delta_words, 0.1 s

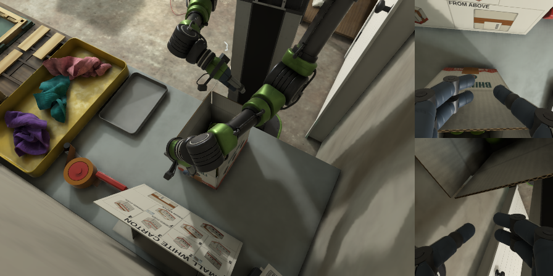R 96 785 563, 62 79 -4, -50 43 76, 23, tips 0 -20 144, 12 20 146, -12 20 146. L -86 850 316, -7 100 4, -85 -9 53, 23, tips 0 21 145, 12 -20 147, -12 -20 147. Base. Camera 1062, -1 90 44, 100 1 0

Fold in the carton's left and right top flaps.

R right 8 down 17 away 11 tipnear 12 ccw 4 close 4t500501500i500499500m500499500 L right 0 open 1t500500500i500500499m500500500 B500500500
